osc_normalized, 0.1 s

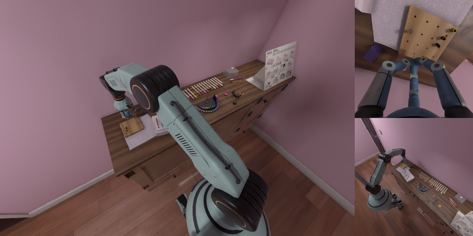R 602 182 72, 1 0 -100, 15 99 0, 1, tips 0 -9 146, 7 4 146, -7 4 146. Base. Head -31 52. Camera 36 171 645, 53 -32 -78, -52 -85 0

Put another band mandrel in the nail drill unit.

[-0.023, -0.028, 0.124, 0.001, -0.002, -0.037, 1.00, 0.000, 0.000, 0.000, 0.000, 0.000, 0.000, 0.000, 0.000, 0.000, 0.000, 0.000, 0.000, 0.000, 0.000]
